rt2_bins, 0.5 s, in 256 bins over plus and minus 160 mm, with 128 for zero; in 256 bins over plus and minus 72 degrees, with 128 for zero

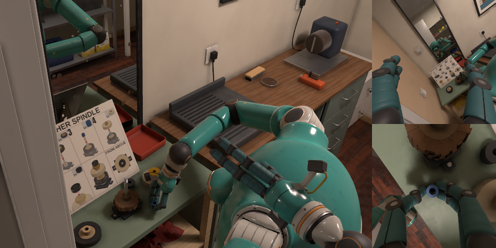R 413 -54 19, 27 19 -94, 69 -72 5, 18, tips 0 -23 145, 12 13 146, -12 13 145. L 51 248 615, 86 -51 -1, -41 -68 -61, 126, tips 0 75 145, 12 -74 147, -12 -74 147. Base. Camera -81 789 1085, 34 -73 -59, -88 -46 6

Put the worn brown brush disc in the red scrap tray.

0 137 135 152 130 126 126 69 128 100 129 128 160 128 128 160 129 128 128 128 128 128 128 0 128 128 128 128 128 128 128 128 128 128 128 128
